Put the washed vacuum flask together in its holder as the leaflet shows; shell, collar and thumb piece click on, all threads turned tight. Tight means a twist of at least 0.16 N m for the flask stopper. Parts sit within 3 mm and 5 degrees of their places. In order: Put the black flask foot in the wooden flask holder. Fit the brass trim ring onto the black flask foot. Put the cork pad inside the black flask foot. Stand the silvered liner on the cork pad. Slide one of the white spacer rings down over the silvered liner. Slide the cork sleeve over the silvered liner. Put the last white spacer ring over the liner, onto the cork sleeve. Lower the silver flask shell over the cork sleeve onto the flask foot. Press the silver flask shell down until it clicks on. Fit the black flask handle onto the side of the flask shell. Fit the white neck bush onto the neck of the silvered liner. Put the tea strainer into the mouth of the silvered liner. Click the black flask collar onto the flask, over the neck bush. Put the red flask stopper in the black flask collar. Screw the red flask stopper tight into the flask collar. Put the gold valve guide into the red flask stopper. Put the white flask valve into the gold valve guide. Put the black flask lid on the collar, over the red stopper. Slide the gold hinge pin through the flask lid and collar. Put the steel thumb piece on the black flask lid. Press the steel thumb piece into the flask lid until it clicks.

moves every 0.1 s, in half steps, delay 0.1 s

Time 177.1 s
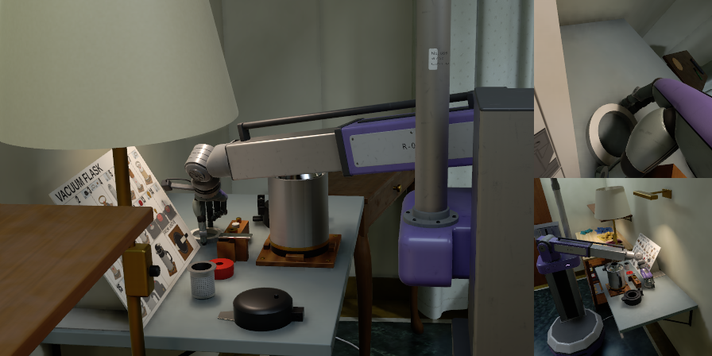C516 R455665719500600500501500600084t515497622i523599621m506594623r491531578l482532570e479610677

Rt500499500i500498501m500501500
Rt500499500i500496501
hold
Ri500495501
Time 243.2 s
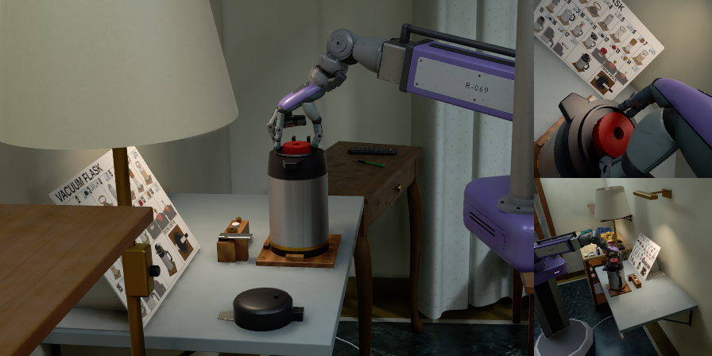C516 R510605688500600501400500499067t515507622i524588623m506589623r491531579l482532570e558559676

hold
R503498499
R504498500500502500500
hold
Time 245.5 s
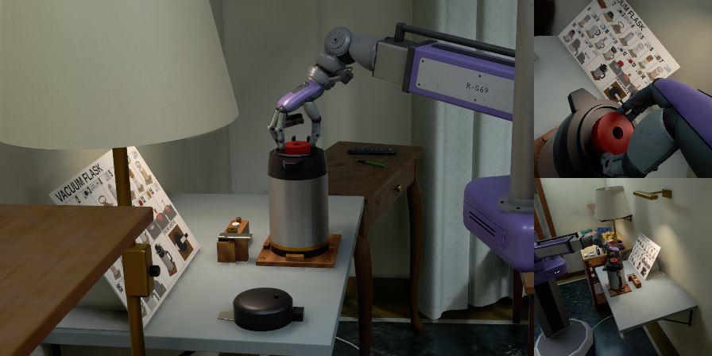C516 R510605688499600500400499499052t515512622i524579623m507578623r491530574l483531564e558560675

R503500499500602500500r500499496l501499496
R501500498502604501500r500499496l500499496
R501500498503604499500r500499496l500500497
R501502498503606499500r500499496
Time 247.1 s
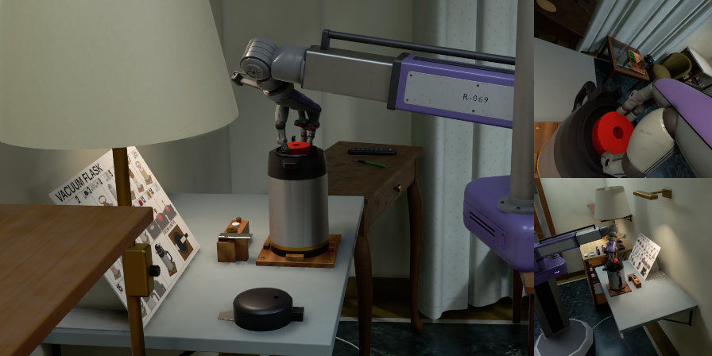C516 R510606688501600501572498570052t515512622i524579623m506579623r492528565l483531556e516559657

Rt500504500i500497500m500497500r500500499
Rt500499500i500501500m500501500r500500501
Rr499500500
Rt500499500i500501500m500501500r500500499
Rt500499500r500500499
Rt500497500i500503500m500502500
Rt500494499i500508500m500508499r500500503l500500503
Rm500509499r500501506l500500508
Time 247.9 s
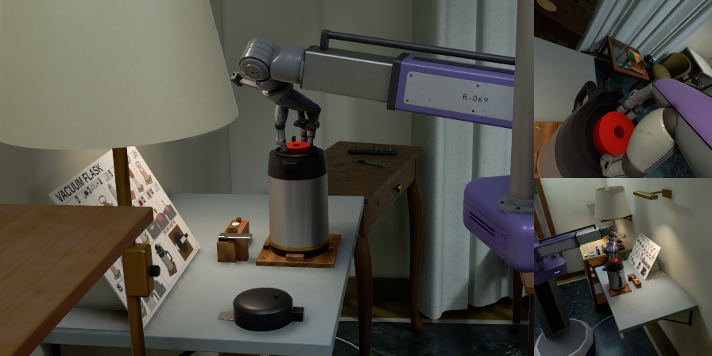C516 R510606688501600501572498570059t515509623i524583623m506582623r492528565l483531556e516559657

Rt500497500i500504500m500506500l500500506
Rt500498500l499501509
R503496499t500498500m500499500r500501503
R503494499499492502500m500499500r500501503
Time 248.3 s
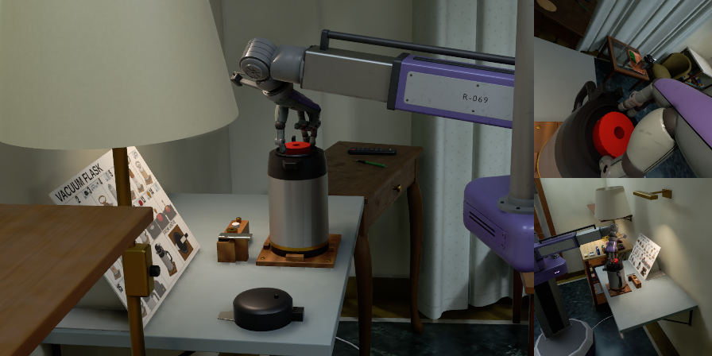C516 R510606688501600501572499570067t515507622i524589623m506590623r492530572l482531566e516559657

R502494501499460502500t500499500i499502500r499502506l500502505
R502498501499422502500t500507500i499499500m500497500r499501503l501501503
R503498499500402500500t501513500i499495501m500494500r500500498l501500498
R504498498502398501500t500499500i501500500m500501500r500500501l501500501
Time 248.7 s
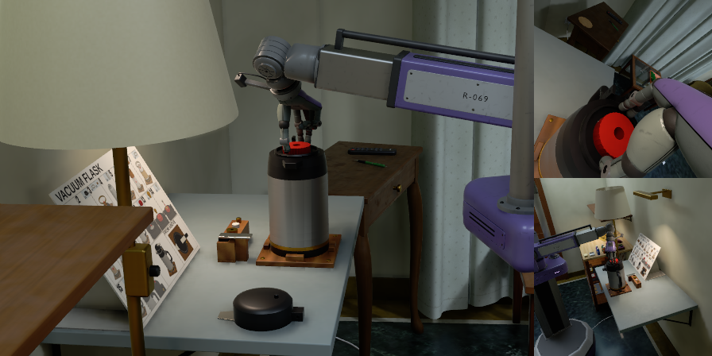C516 R510605688501600500534500594061t515511622i523588623m506586623r491531576l482532569e527559653

R503498499502396501500i500501500m500502500
R504498500501398503500t499493500
R503498502501396503500t499497500i500501500
R502498501501396503500
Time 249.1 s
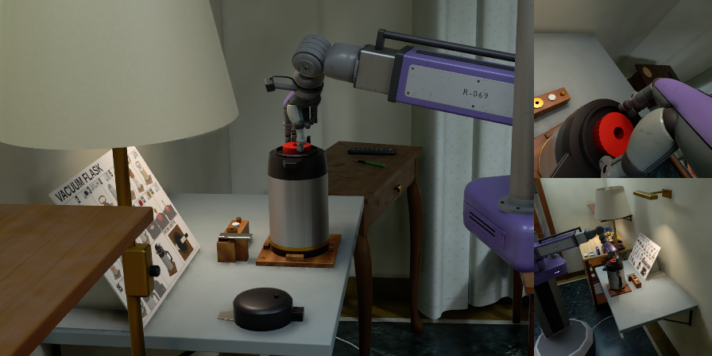C516 R510605688501600500472500596067t515506622i523588623m506588623r492531578l482532570e542559652

R502498501499398502500
R503498499499400502500
R504498500501398503500
R503500502501398503500
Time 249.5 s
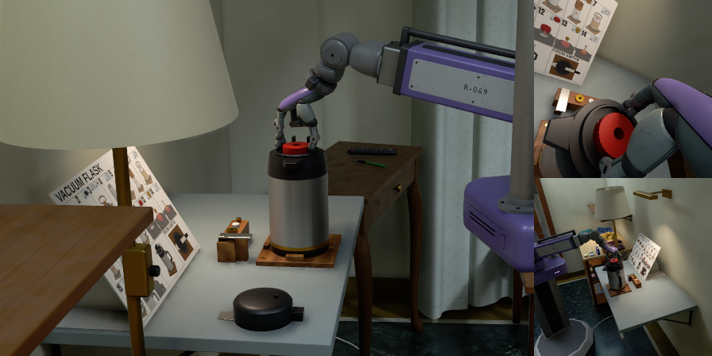C516 R510605688501600500416500554067t515506622i524589623m506588623r492531578l482532570e555559662

R503502502499396502500
R502502501496402502500
R502498501496436502500
hold
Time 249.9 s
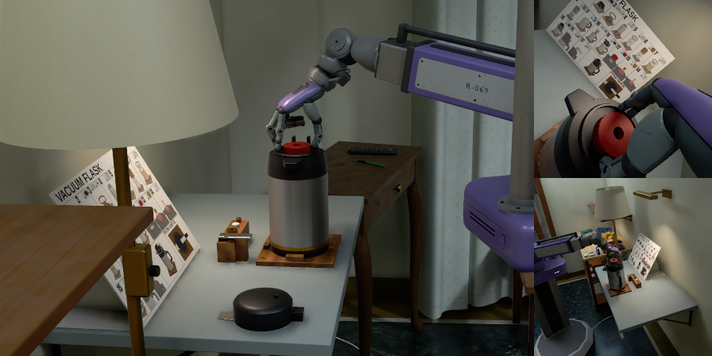C516 R510606688499600500401499485067t515506622i524589623m506588623r492531578l482532570e557560680

hold
hold
R503500499500500500500t500504500i500499500m500497500
Rt500505500i500497500m500495500
Rt500505500i500497500
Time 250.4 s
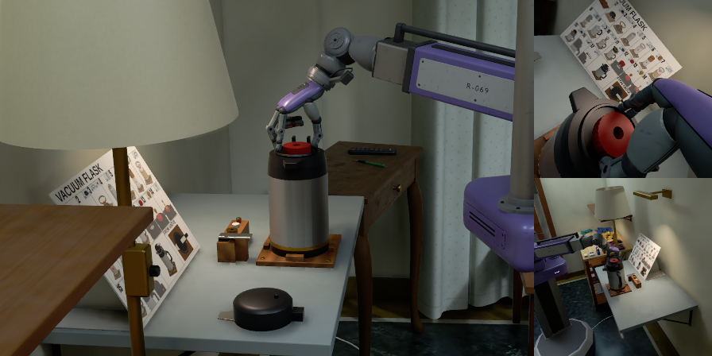C516 R510606688499600500401499483065t515508622i524588623m506588623r492531578l482532570e557560681

R502498501i500496500m500495500
Rt500498500i500495500m500495500
Rm500495500
Ri500496500m500495500
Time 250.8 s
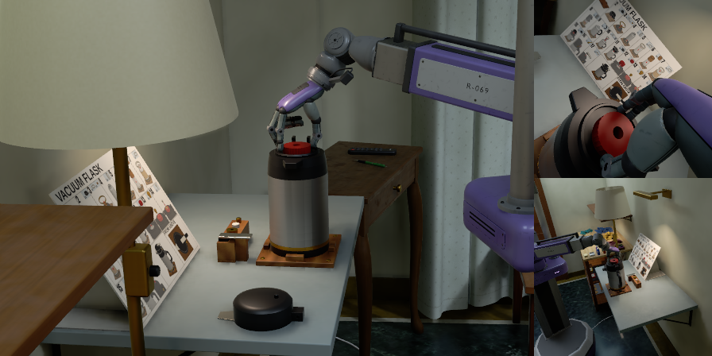C516 R510606688499600500401499483058t515509622i524583623m506582623r492531578l482532570e557560681

Ri500496500m500495500
Ri500496500m500499500
Ri500495500
Rt500506500i500498500m500497499
Rt501515498i499494499m500492498r500499497l501500498
Rt501524496i499489499m500487497r500499496l501499496
